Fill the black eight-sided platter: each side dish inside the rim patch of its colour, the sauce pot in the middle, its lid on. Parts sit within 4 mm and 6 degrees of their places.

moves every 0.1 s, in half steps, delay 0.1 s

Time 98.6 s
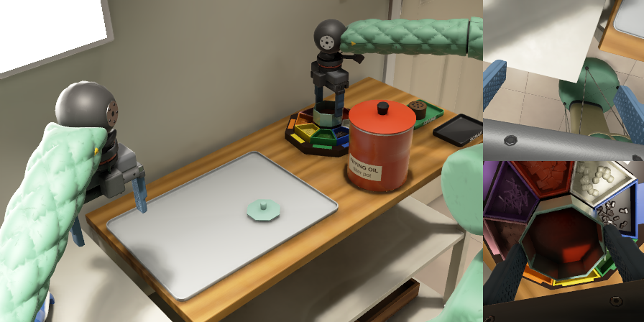C535 R550726635500600500551500414078e665661583 L438670451500600500575500566110e419664336

R501514498
R501514498
R501514498
R501516498
R501516498
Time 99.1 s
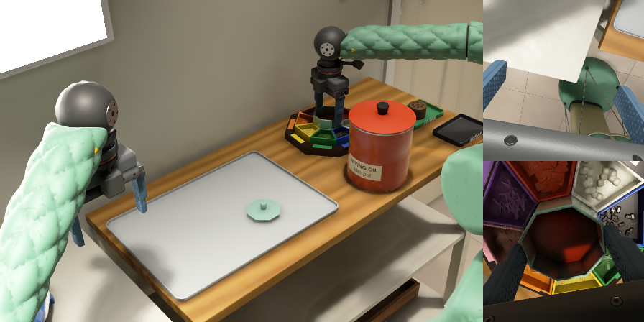C535 R550731635500600500552500414078e665663583 L438670451500600500575500566110e419664336

R501512498
R503506499
R503502499
R501500498
R501498498
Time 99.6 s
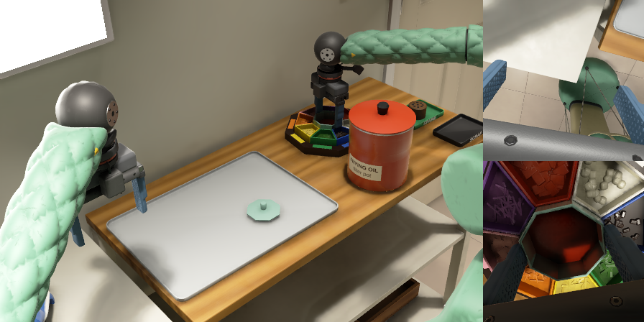C535 R550735635500600500552500414078e665664584 L438670451500600500575500566110e419664336

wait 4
R503498499
hold
hold
R503498499500500500510
R503498499500500500505
hold
hold
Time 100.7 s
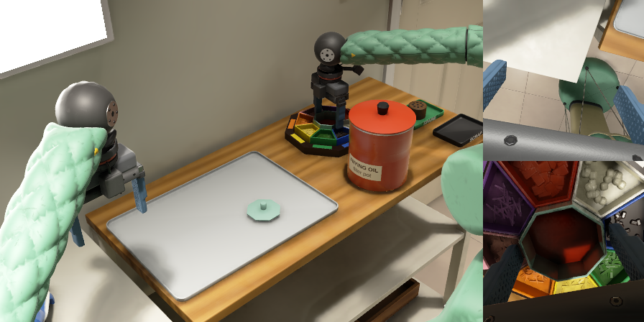C535 R550735635500600500552500414088e665665584 L438670451500600500575500566110e419664336

hold
hold
R502492496
R501486498
R501476498
R501468498
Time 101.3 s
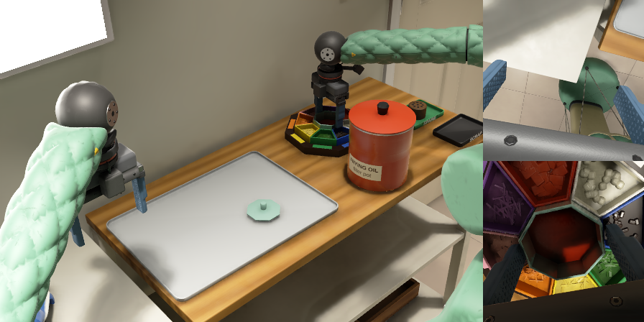C535 R550734635500600500552500414083e666664583 L438670451500600500575500566110e419664336

R496470490e486484498
R487484473
R472494447500496500460
R458498419500494500460
R447498400500494500460
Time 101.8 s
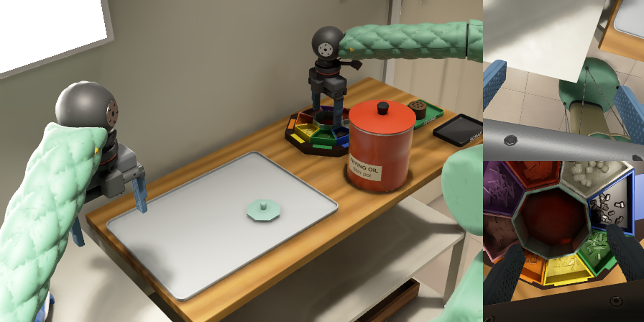C535 R547729629500600500553500415083e665661583 L438670451500600500575500566110e419665336

R441496393500494500460e455486505
R443496394500494500479e446480504
R442496391500494500500e442482504
R442498391499494502500e438486504
R442498391497494501500e436486503
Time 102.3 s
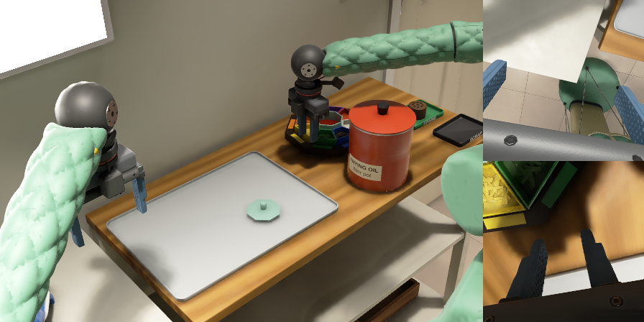C535 R531729601500600501557501418035e656657583 L438670450500600500575500566110e419665336

R443498392498494499500e429488503
R443500394500494500500e424488501
R443504394499494502500e422490500
R443508392499492502500e416490498
R446512397500492500500e413492496
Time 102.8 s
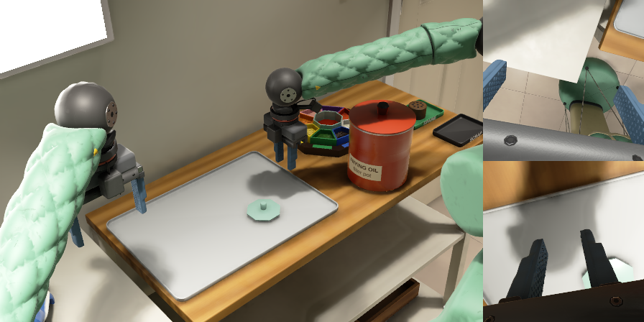C535 R515730572500600501562501421035e639652583 L437670450500600500575500566110e419665336

R449516405499494502500e414498494
R460514425497496501500e429502494
R475510451
R488506471500498500500
R496502488
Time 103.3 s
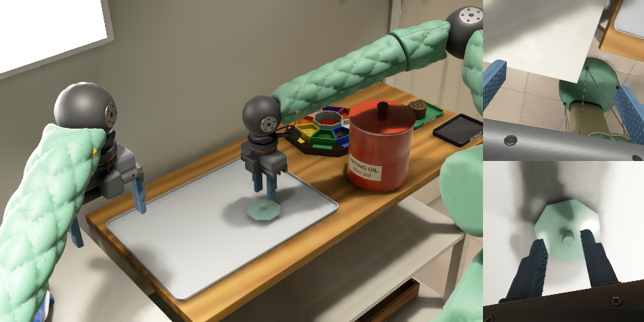C535 R502734550500600500566500425035e621649581 L437670450500600500575500566110e419664336

R502498496
hold
hold
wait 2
R504498502
hold
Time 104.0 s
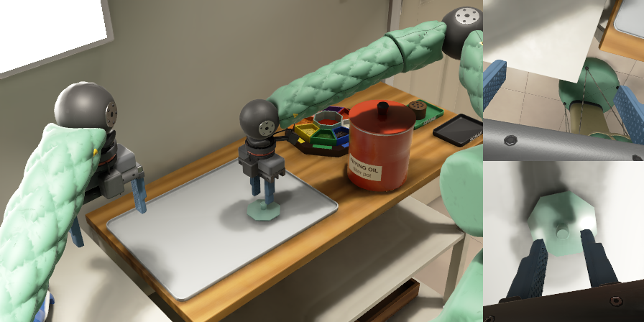C535 R501735548500600501566500425035e620649581 L437670450500600500575500566110e419664336

R504498502
hold
hold
R504508502499500502500
R504520502
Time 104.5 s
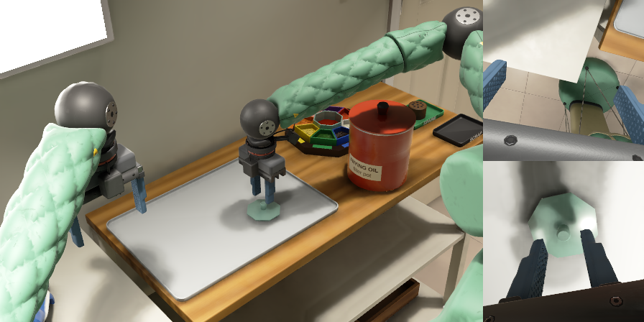C535 R501735548500600501566500425035e620649581 L438670450500600500575500566110e419664336

R504526500
R503524499
R501518498
R503512499
R503504499
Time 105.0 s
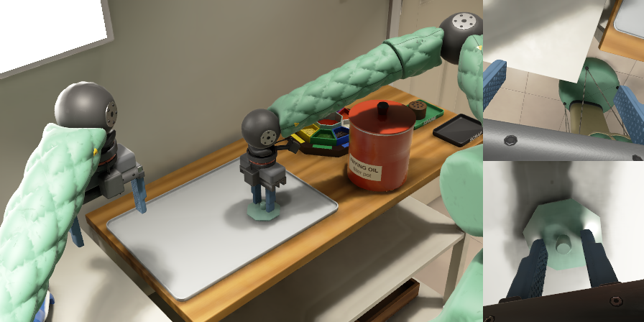C535 R501741548500600500566500425035e619653582 L437670450500600500575500566110e419664336

hold
R502498501500500500474
hold
hold
hold
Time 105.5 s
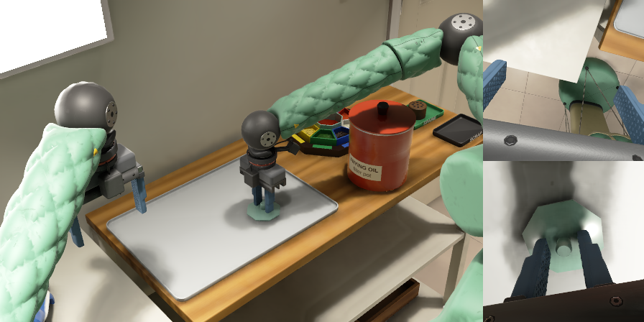C535 R501742549500600500566500425018e619653582 L438670450500600500575500566110e419664336

hold
hold
R503496499499500502494
hold
R504496500500500500500
hold
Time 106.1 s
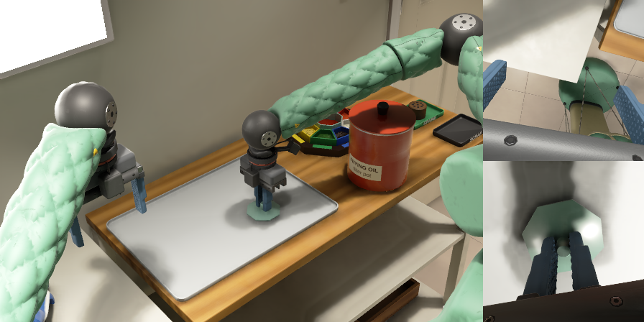C535 R502742549499600500566500425014e620653582 L438670450500600500575500566110e419664336

hold
R503490499
R504480502
R504470502
R506462502e498486495
R513450516e510482496
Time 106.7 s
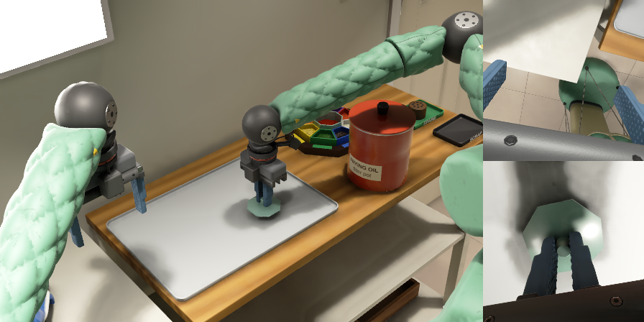C535 R502738549500600500566500425014e620652582 L438670450500600500575500566110e419664336

R522440535500502500500e527486498
R538444564500504500500e549496503
R552454589500506500500e560506506
R560468601500506500500e564514507
R560482605500506500500e560518506
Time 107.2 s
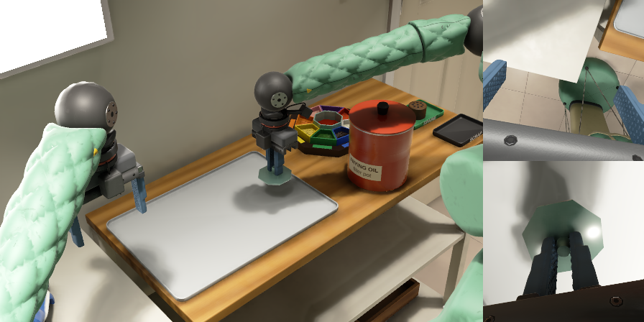C535 R511725565499600500564500423014e633648582 L438670450500600500575500566110e419664336

R562492606500506500500e559522505
R562494606500506500500e552524505
R564496607500506500500e546524504
R561496608503506499500
R560498605503506499500
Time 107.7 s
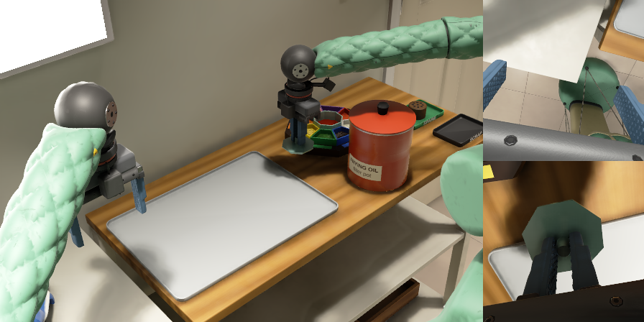C535 R527724594499600499559500420014e652653583 L438670450500600500575500566110e419665336

R563498609500506500500e532524502
R562500606500506500500e525520502
R561502604502506501500e516518502
R556504595502506501500e509520504
R550504584e505520504
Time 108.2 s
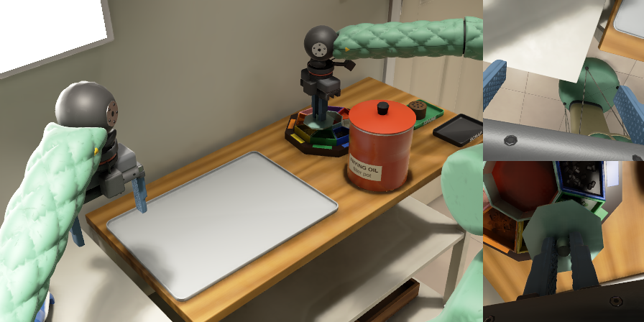C535 R542724620499600499555500417014e663659583 L438670451500600500575500566110e419664336

R538504566501504498500e494512504
R524502541
R510498517
R503496503502500501500
hold
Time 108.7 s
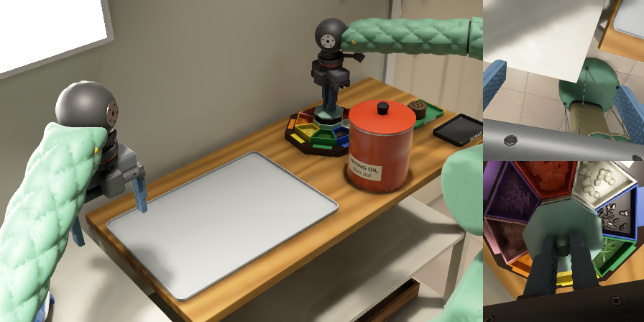C535 R550726635500600500553500415014e666661583 L438670451500600500575500566110e419665336

hold
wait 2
R500496496
R498496495
hold
hold
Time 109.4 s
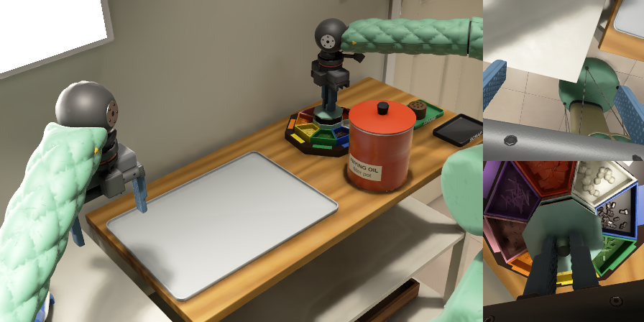C535 R550726635500600500553500415014e666661583 L438670451500600500575500566110e419665336

hold
R503502499
R501508498
R501510498
R501508498
R502506496
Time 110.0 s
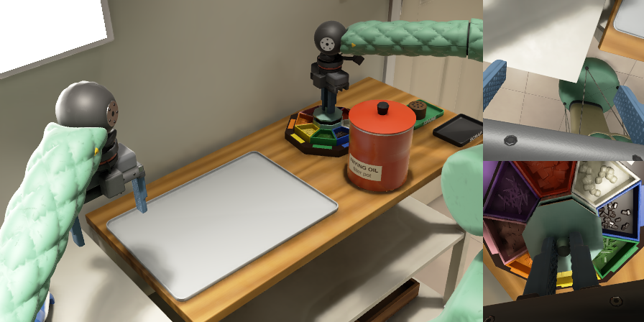C535 R549728635500600500553500415014e665662583 L438670451500600500575500566110e419665336

R502506496
R503506499
R503506499
R501504498
R501502498
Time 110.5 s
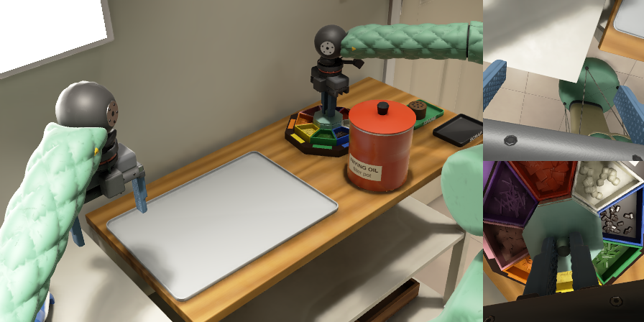C535 R550730635500600500553500415014e666663583 L438670451500600500575500566110e419665336

hold
hold
R501500498500500500510
R501500498500500500505
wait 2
R501492498
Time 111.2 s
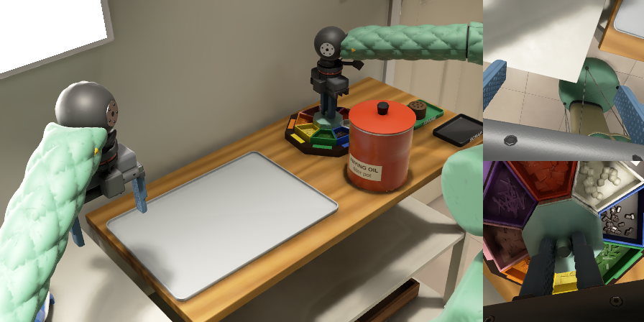C535 R549731635500600500553500415019e665664583 L438670451500600500575500566110e419665336

R502484496
R502476496500500500540
R503470499500500500540
R502452494500500500540e486482498
R504426486500500500540e489472495
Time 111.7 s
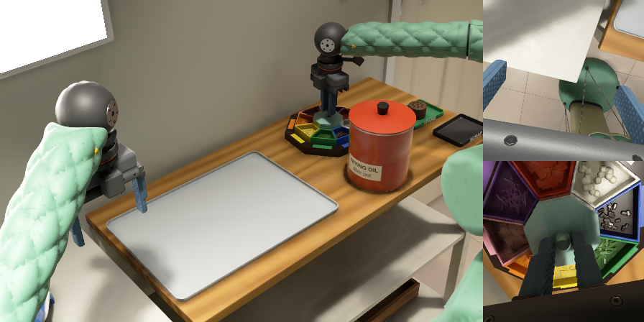C535 R550727635500600500553500415029e666662583 L438670451500600500575500566110e419665336

R507410473500500500540e497468492
R511416459500500500540
R513426453500500500540
R512438455500500500523
R509450463
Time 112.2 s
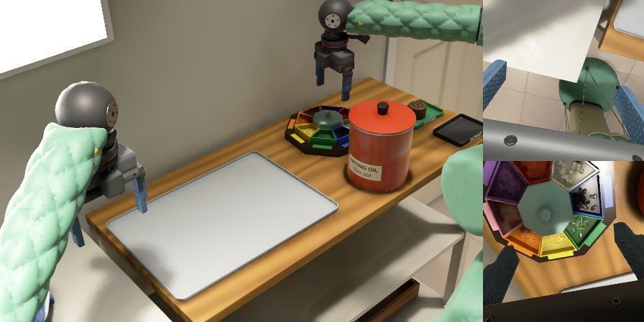C535 R551707627500600500553500415105e670655580 L438670450500600500575500566110e419665336

R507468473
R505482483
hold
hold
hold
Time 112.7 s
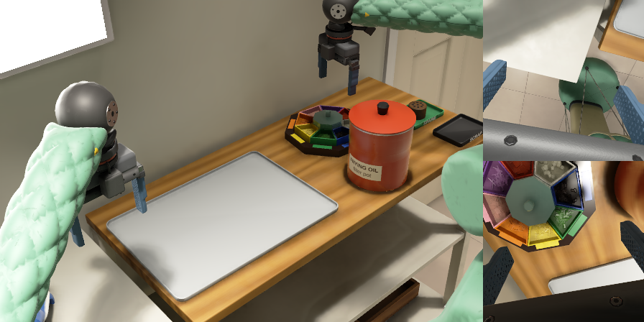C535 R553700621500600500553500415110e673653578 L438670451500600500575500566110e419665336

hold
hold
hold
hold
hold
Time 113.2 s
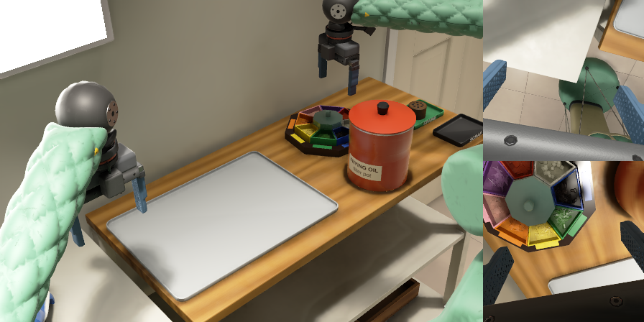C535 R553700621500600500553500415110e673653578 L438670451500600500575500566110e419665336

hold
hold
hold
hold
hold
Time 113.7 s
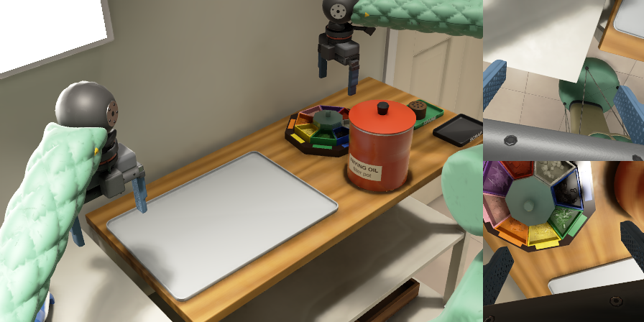C535 R553700621500600500553500415110e673653578 L438670451500600500575500566110e419665336

done
